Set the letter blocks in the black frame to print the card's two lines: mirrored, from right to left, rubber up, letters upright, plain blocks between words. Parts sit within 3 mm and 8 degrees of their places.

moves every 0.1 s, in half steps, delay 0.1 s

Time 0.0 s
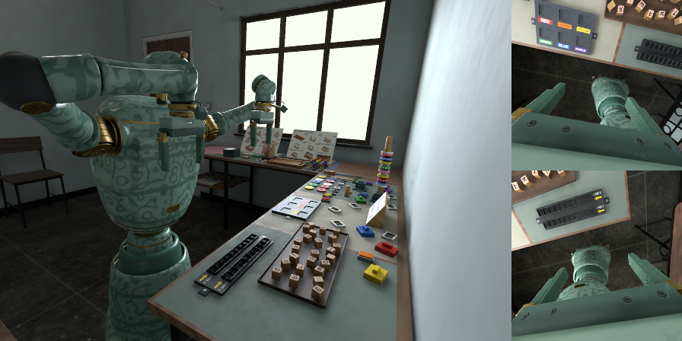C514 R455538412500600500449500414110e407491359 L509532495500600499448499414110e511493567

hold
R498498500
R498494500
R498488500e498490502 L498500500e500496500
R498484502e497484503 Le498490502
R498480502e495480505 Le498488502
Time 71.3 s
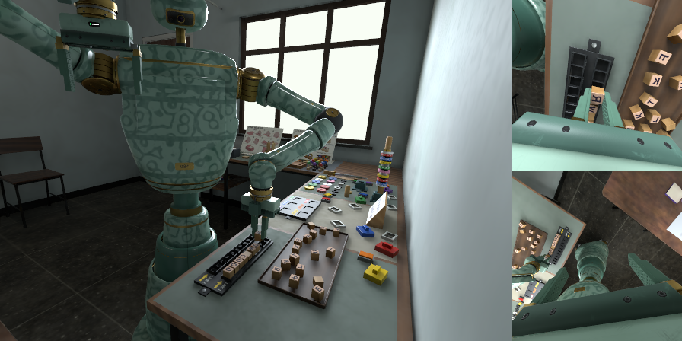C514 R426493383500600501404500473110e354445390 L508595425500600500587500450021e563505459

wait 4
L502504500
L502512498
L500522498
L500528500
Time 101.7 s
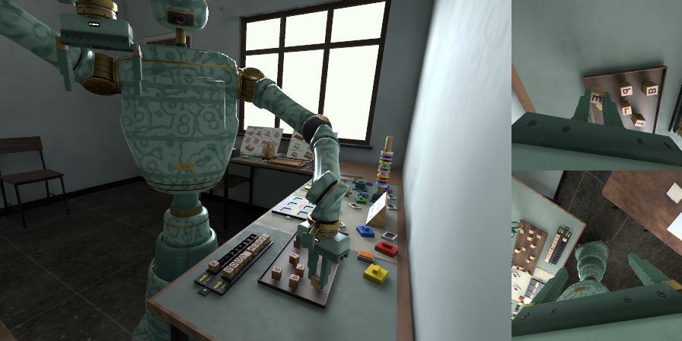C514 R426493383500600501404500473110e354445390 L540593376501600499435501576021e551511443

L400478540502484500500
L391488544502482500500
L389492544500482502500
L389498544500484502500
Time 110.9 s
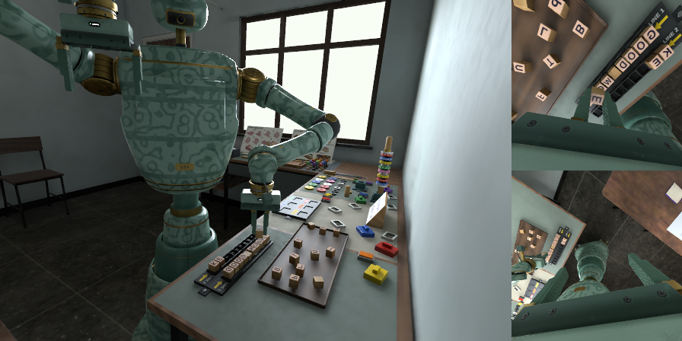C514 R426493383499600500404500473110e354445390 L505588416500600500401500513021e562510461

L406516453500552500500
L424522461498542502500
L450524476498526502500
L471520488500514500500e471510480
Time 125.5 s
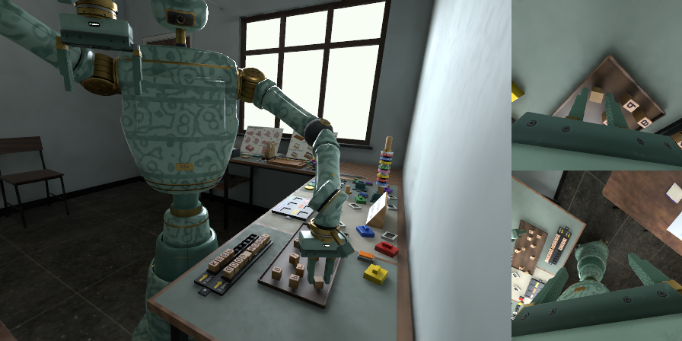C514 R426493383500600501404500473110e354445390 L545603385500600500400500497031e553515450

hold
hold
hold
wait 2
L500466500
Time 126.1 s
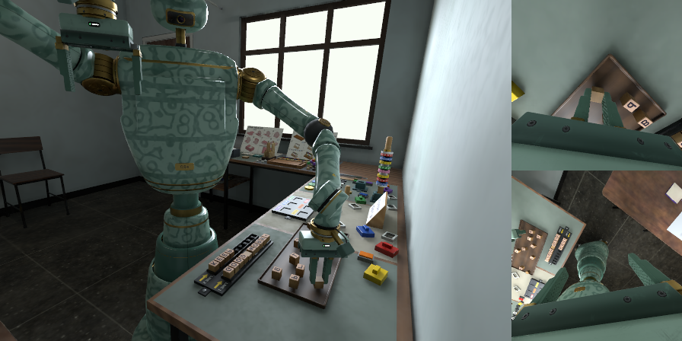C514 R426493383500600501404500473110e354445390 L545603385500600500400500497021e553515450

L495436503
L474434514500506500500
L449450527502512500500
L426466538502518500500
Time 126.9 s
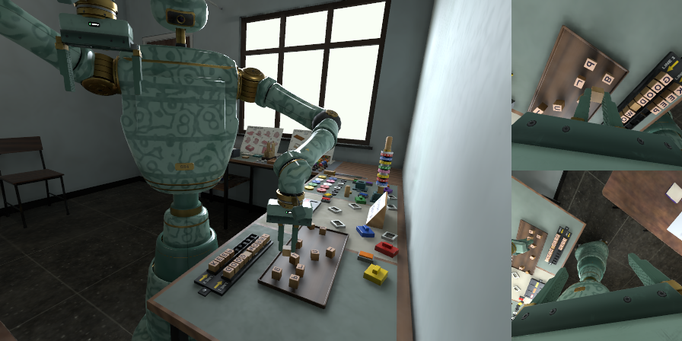C514 R426493383500600501404500473110e354445390 L523588397500600499402500517021e561508455

L400504550500528500500
L401510552500528500500
L404512549500528500500
L419520542500526502500
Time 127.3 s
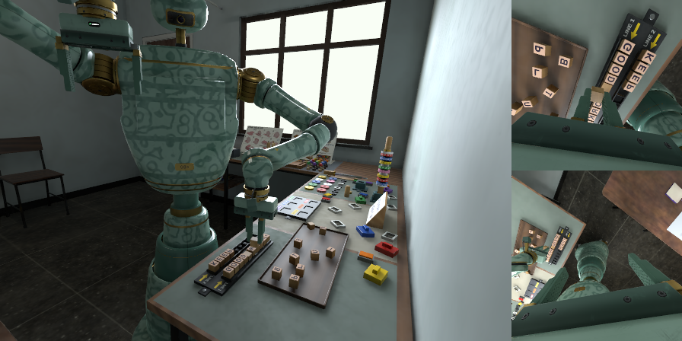C514 R426493383500600501404500473110e354445390 L502589409501600500407501537021e557512453

L436526534500520502500
L456524524500512500500
L474518514500506500500
L487508507
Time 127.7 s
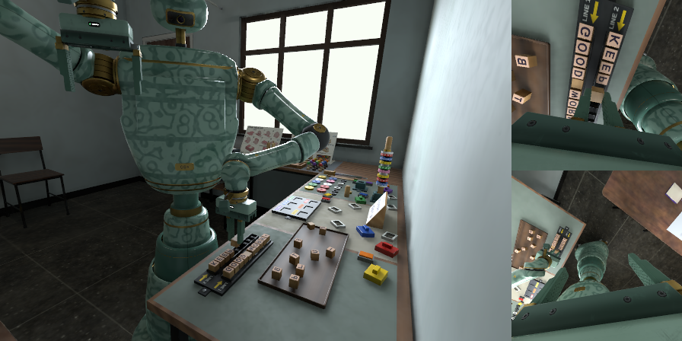C514 R426493383500600501404500473110e354445390 L489594415500600500413501549021e551518450

L497502503
hold
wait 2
L500506500500502500500
L500512498
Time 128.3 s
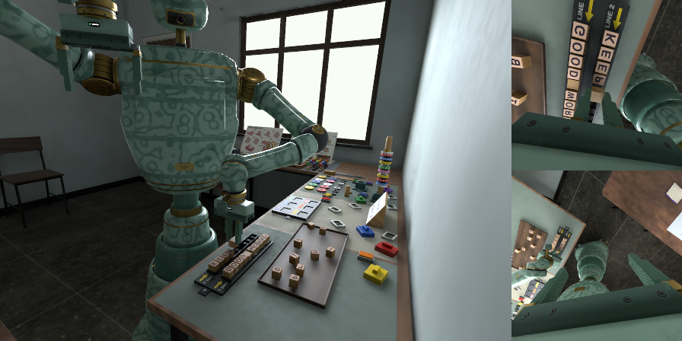C514 R426493383500600501404500473110e354445390 L488595416500600500413500549021e550519450

L500522500
L500528500
L500524500
L500516500
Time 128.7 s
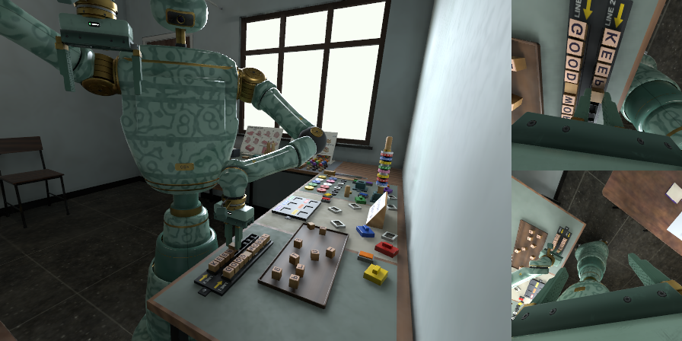C514 R426493383500600501404500473110e354445390 L488599415500600500414500550021e549521450

L500516500
L500522500
hold
hold
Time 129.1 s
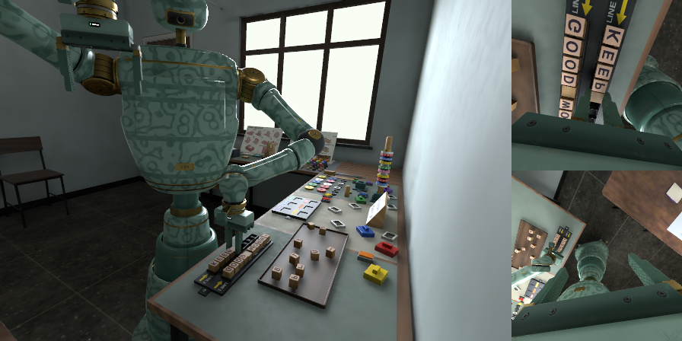C514 R426493383500600501404500473110e354445390 L489602415500600500413500550021e548522451

hold
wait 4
L500500500
hold
hold
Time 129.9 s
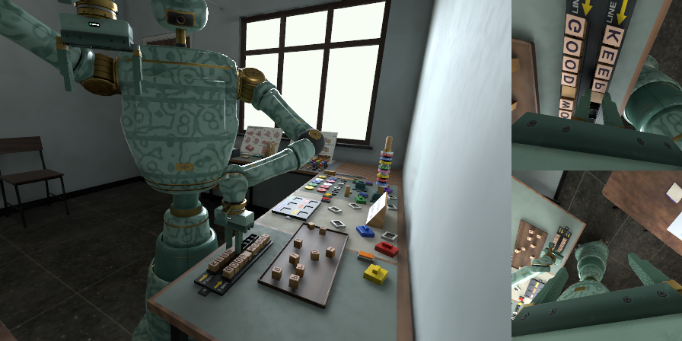C514 R426493383500600501404500473110e354446390 L489602415500600500413500550021e548523451

hold
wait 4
L500500500500500500510
hold
hold
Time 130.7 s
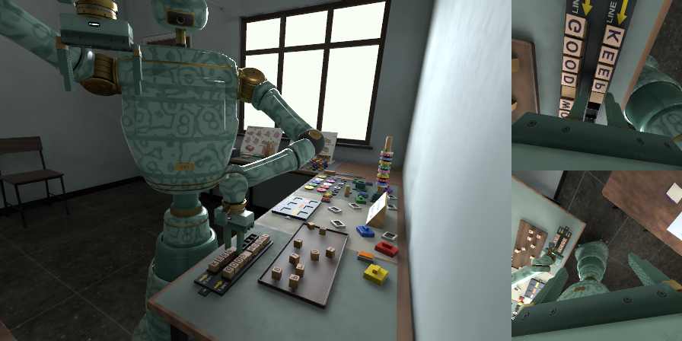C514 R426493383500600501404500473110e354445390 L489602415500600500413500550031e548523451

hold
L500492502
L500474500
L508458498500498500500
L537454502500486500500
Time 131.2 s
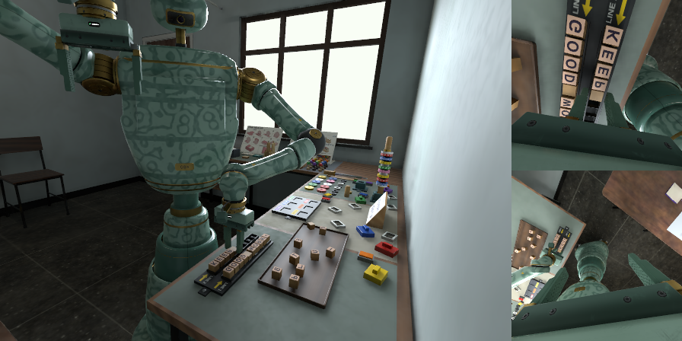C514 R426493383500600501404500473110e354445390 L489600415500600500414500550031e548522450

L571456505500472500500
L600462507500454500500
L614470508500440500500
L623476508500434500500
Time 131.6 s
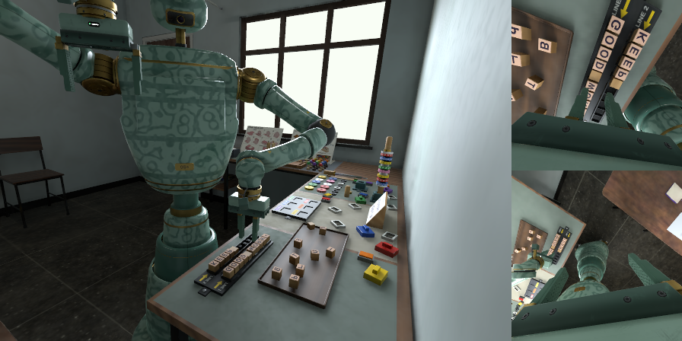C514 R426493383500600501404500473110e354445390 L502591416500600500405500532031e559513457

L623480508502434500500
L623488508502434498500
L624496508500434498500
L624504508500434500500
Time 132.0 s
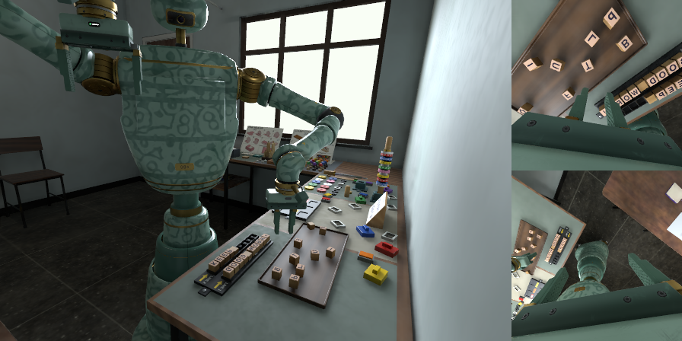C514 R426493383500600501404500473110e354445390 L529587417500600500402500483031e569504472

L621510509500436500500
L604516508500444498500
L585518504500454498500
L558516504500470498500
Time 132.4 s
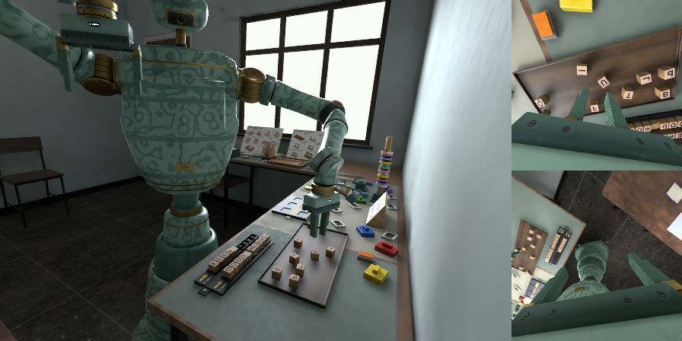C514 R426493383500600501404500473110e354445390 L555589418500600500420500440031e572499481

L535512503500484498500
L515506501
hold
hold
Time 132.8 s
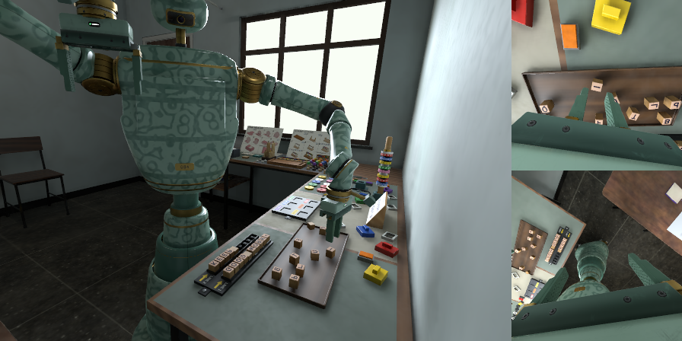C514 R426493383500600501404500473110e354445390 L564591419500600500431500428031e572499481

hold
hold
L498514500500498500500
L498530500500494502500
L500542500
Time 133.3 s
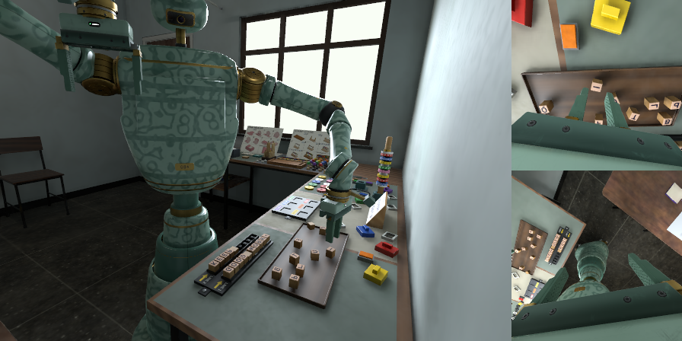C514 R426493383500600501404500473110e354445390 L564593419500600500431500428031e571500481

L500546500
L500540502
L498528502
L500514502
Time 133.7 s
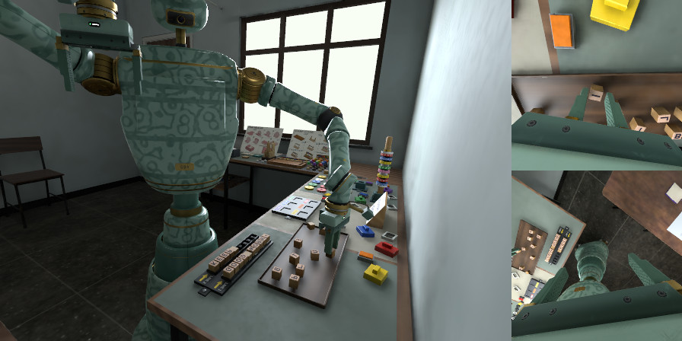C514 R426493383500600501404500473110e354445390 L564602419499600500432500426031e569505478

hold
hold
L498498500500500498482
hold
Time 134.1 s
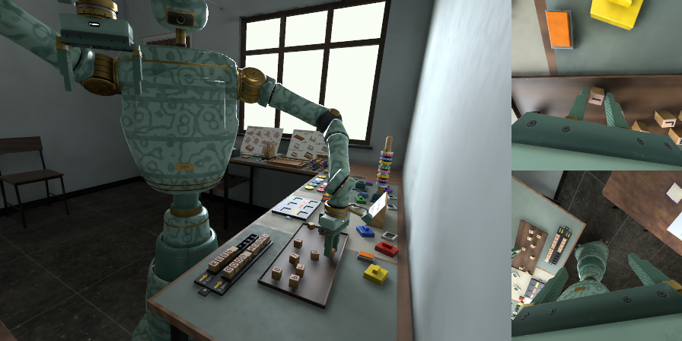C514 R426493383500600501404500473110e354445390 L564604419500600500432500426031e569506478

hold
hold
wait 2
L500468500
L496436499500502500500
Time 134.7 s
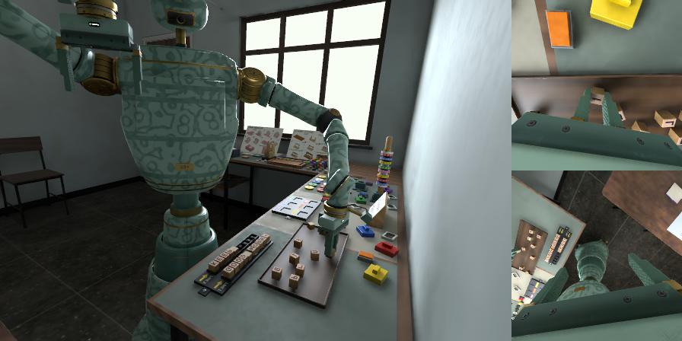C514 R426493383500600501404500473110e354445390 L564604419500600500432500426021e569506478

L469430500500512502500
L437444503500526502500e510474506
L406464502500546500500e503488493
L388480502500560500500
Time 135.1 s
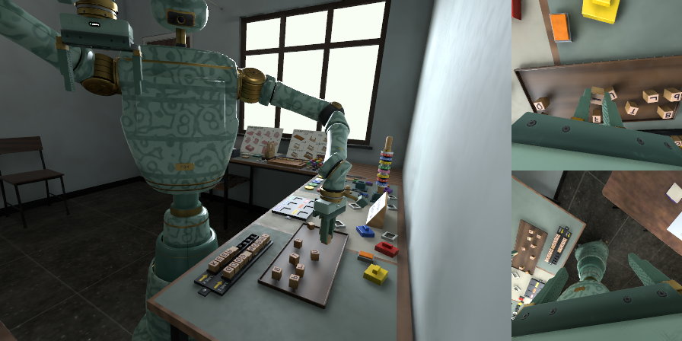C514 R426493383500600501404500473110e354446390 L557591419500600500426500433021e572499481

L380488503502566502500
L378492504502568502500
L378498502500568500500
L378504502500568500500
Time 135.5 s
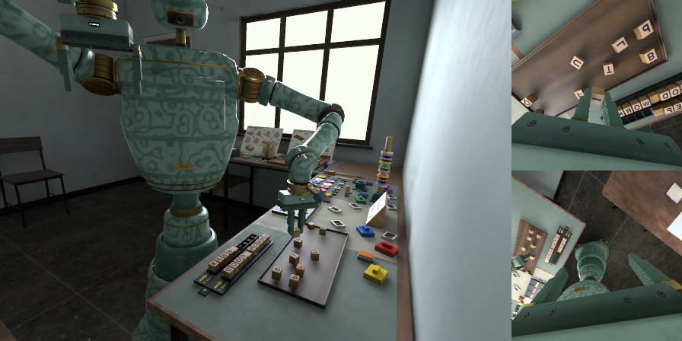C514 R426493383500600501404500473110e354445390 L532588420500600500403500475021e569503475

L378506502500566502500
L380510503500566502500
L398518501500558502500
L418524501500548502500
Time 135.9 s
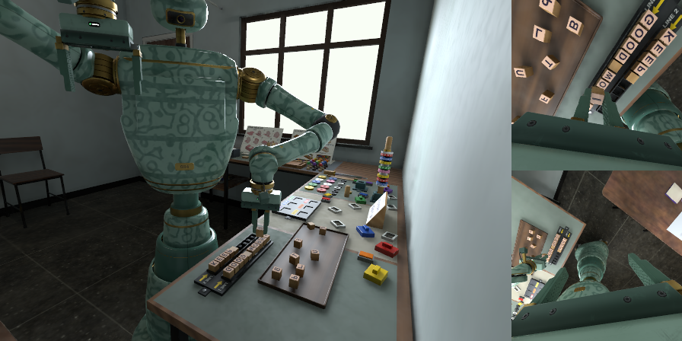C514 R426493383500600501404500473110e354445390 L502590421500600500405500531021e559514459

L445524502500532500500
L467520501500516500500e479514478
L486512501500506500500
hold
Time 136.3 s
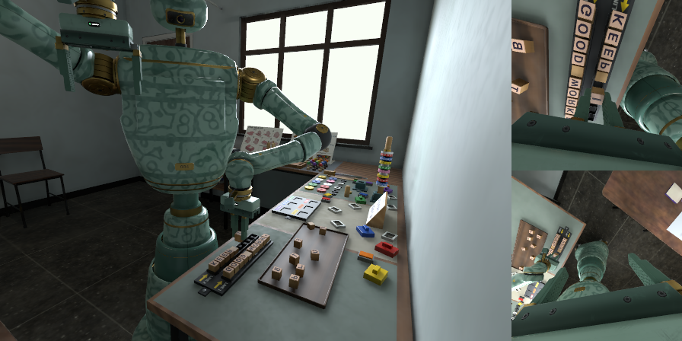C514 R426493383500600501404500473110e354445390 L492594421500600501413500549021e553518454

hold
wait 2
L500504500
L500512502
L500522502
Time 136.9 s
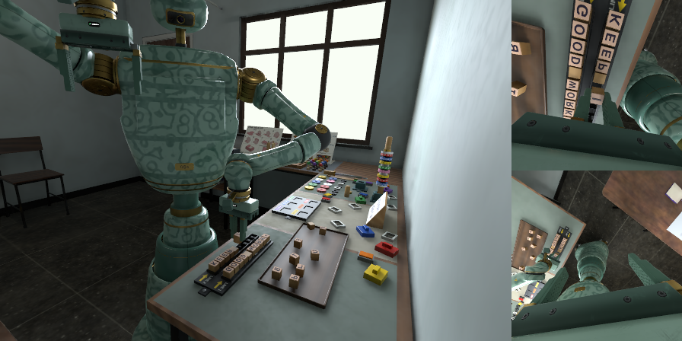C514 R426493383500600501404500473110e354445390 L492595421500600500413500550021e553519454

L500528500
L498524500
L500516500
L500514502
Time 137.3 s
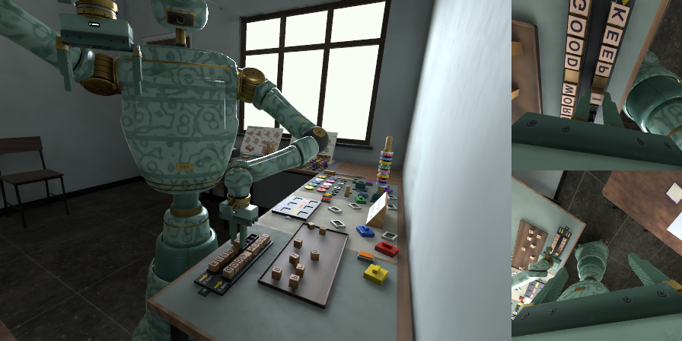C514 R426493383500600501404500473110e354445390 L492600421500600501413500550021e552521454

L500514502
hold
L500502500
hold
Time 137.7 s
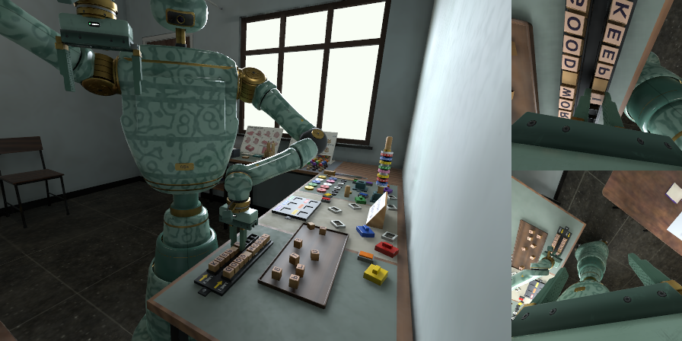C514 R426493383500600501404500473110e354445390 L492603421500600500413500550021e551522455

hold
L500500500
hold
hold
hold
L500500500500500500510
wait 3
L500490502
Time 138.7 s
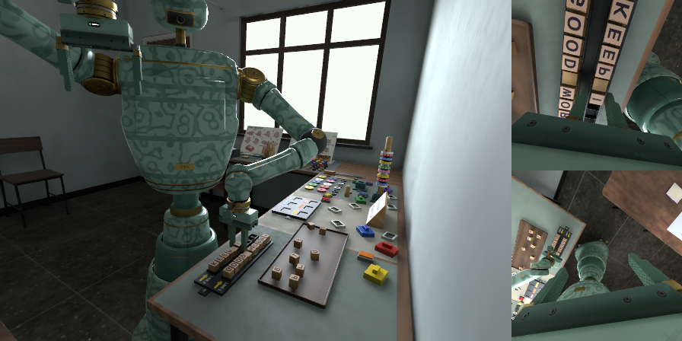C514 R426493383500600501404500473110e354445390 L492603421500600500413500550031e551522455

L500466500
L510450498500502500500
L537450490500506500500
L568458481500512500500
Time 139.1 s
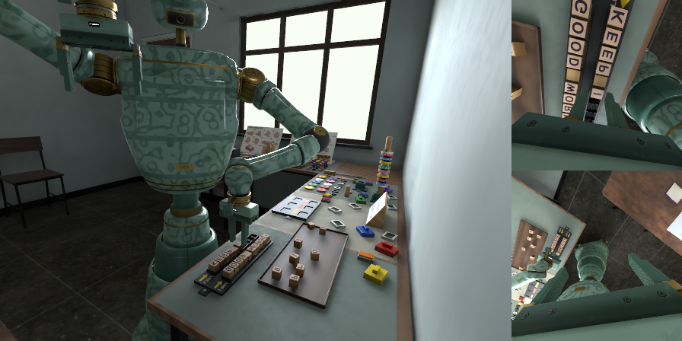C514 R426493383500600501404500473110e354445390 L492597421500600500414500550031e553519454

L591466476500518500500
L603474474500520500500
L608484471500522502500
L604496471500522502500
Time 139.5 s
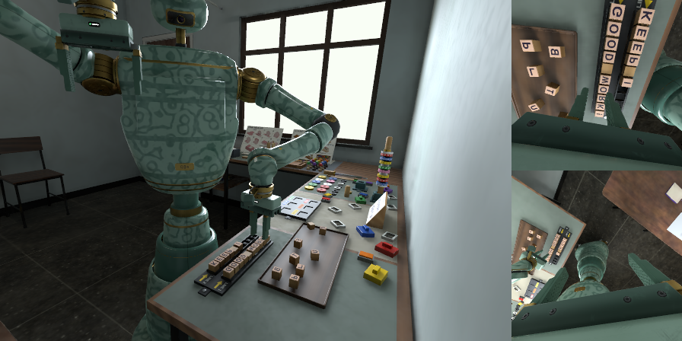C514 R426493383500600501404500473110e354445390 L511589415500600500420500560031e562509461

L591506474500518500500
L570510481500514498500
L548510488500510498500
L527508494
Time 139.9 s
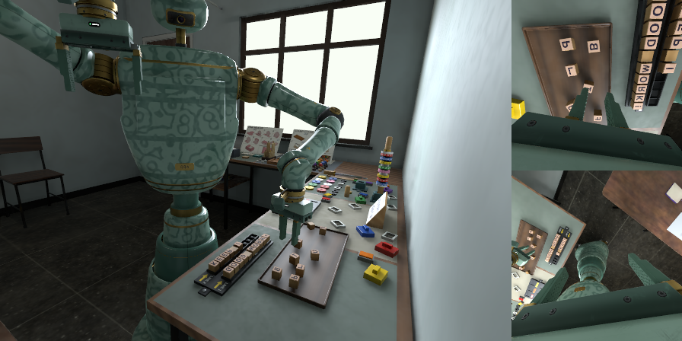C514 R426493383500600501404500473110e354445390 L530590409500600500429500570031e566505466

L510504498500502500500
hold
hold
hold
hold
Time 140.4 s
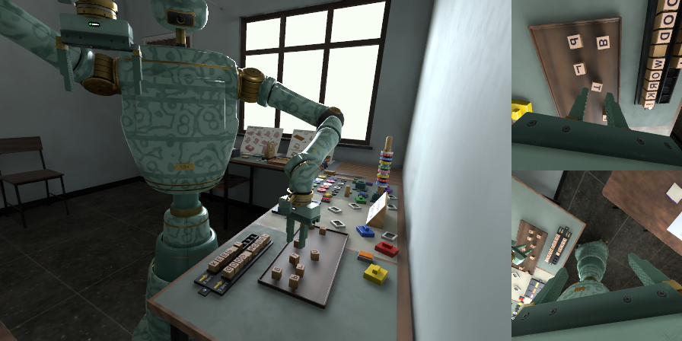C514 R426493383500600501404500473110e354445390 L534591408500600500431500572031e566505466

L500516502
L501532504
L501542504
L500546502
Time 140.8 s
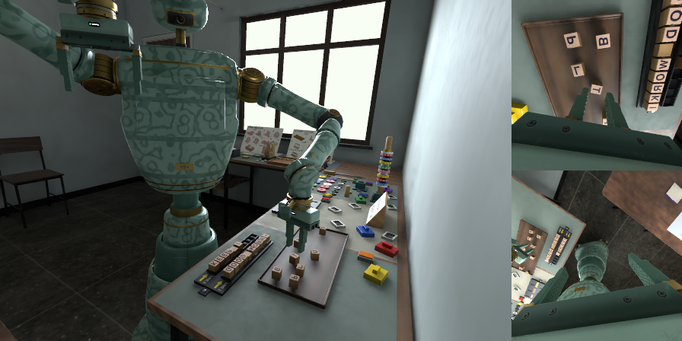C514 R426493383500600501404500473110e354445390 L534596409500600500431500572031e566507466

L500540500
L500528500
L500514500
hold
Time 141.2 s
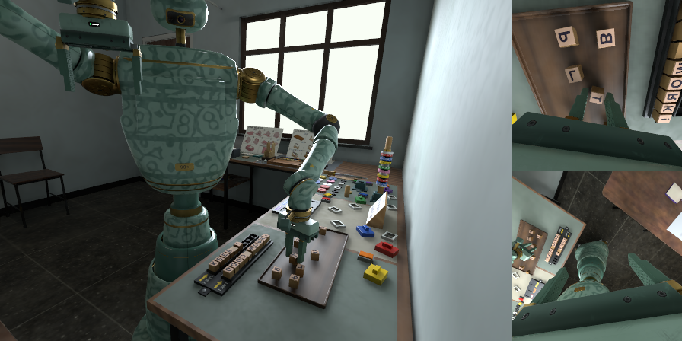C514 R426493383500600501404500473110e354445390 L534603409500600500431500572031e563511465

hold
L500498502500498500482
hold
hold
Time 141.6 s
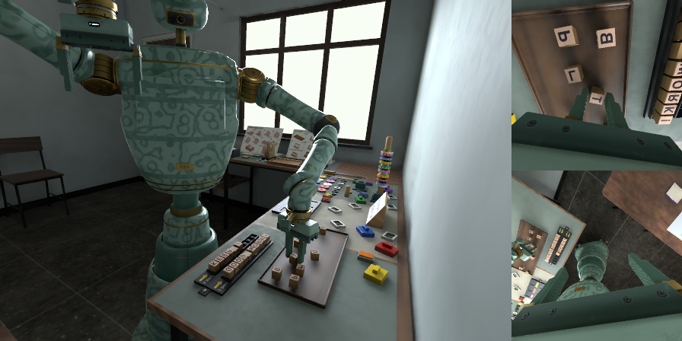C514 R426493383500600501404500473110e354445390 L534604409500600500430500572021e563511465

hold
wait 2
L498468500
L498438500500504500500
L493442504500516500500
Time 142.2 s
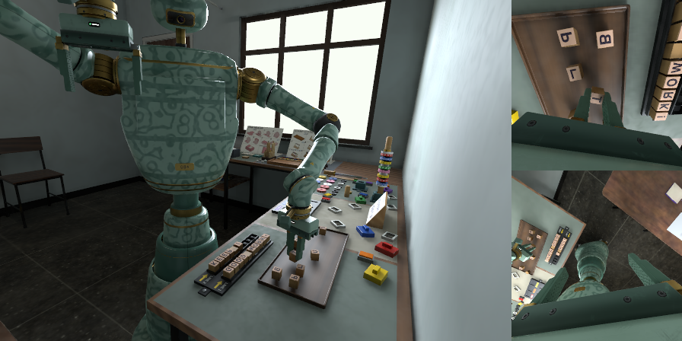C514 R426493383500600501404500473110e354445390 L534599409500600500431500572021e564510465

L481466508500532500500
L474476512500554500500
L468478513502572500500
L465484516502580500500e500492492
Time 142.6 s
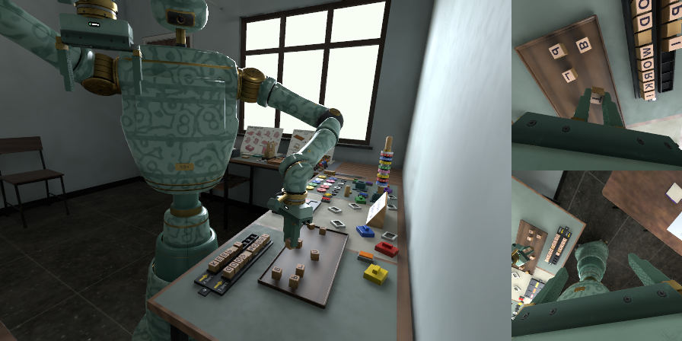C514 R426493383500600501404500473110e354445390 L530591411500600500456501590021e566506467

L461492517500582502500e498496490
L459496517500582502500
L460498515500582502500
L460498515500580502500
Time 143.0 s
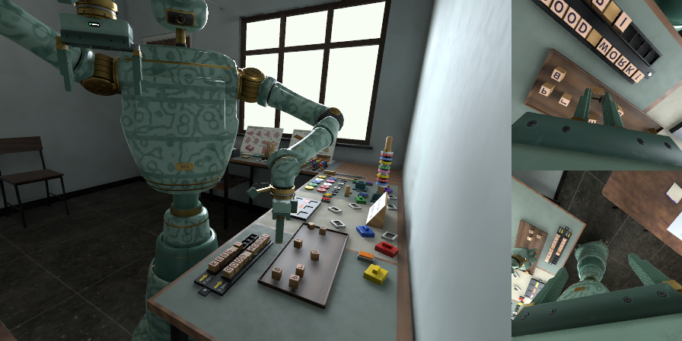C514 R426493383500600501404500473110e354445390 L521590414500600500516500599021e566505465

L459500517500580500500
L459500517500582500500
L459500517500580502500
L461498517500580502500
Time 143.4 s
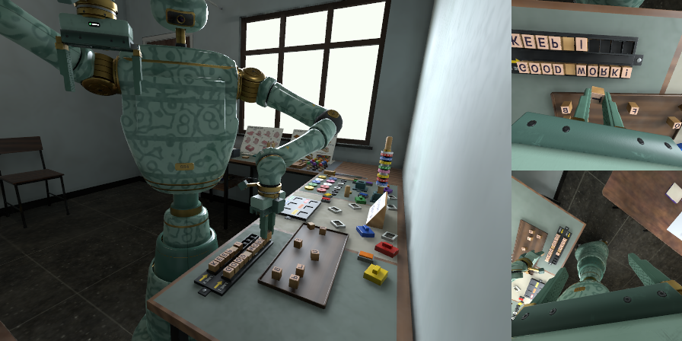C514 R426493383500600501404500473110e354445390 L512590418500600500570500572021e564507463

L461500517500582500500
L461502517500582500500
L459504517500582502500
L460508515500580502500
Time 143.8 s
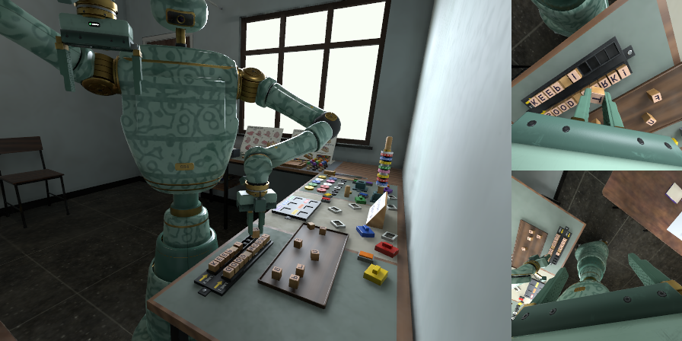C514 R426493383500600501404500473110e354445390 L504590422500600500598500518021e562509459

L462512514500580500500
L470516513500572500500
L476516511500558500500
L483512508500538502500
